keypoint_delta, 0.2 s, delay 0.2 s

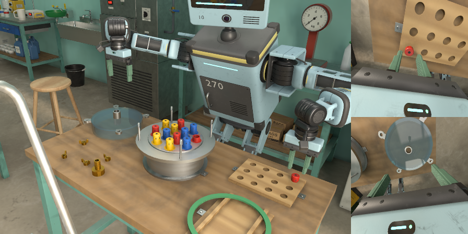R -238 426 1294, 0 100 0, -79 0 62, 110. L 423 603 867, -1 100 0, -80 -1 61, 37. Base. Camera 1522, 1 43 90, 100 -1 0

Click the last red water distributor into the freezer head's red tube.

R500500500 L500507499500500500500500501 B500500500
